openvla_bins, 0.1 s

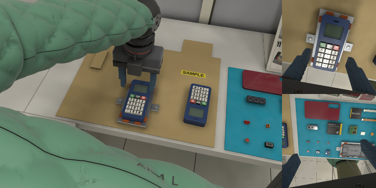R 417 -180 613, -2 64 77, 100 -5 6, 110. L -9 -26 755, -2 64 77, 98 18 -12, 64. Base. Camera 1458, 2 -64 -77

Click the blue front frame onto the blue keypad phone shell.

128 128 128 128 128 128 255 126 127 116 128 128 128 148 128 128 128
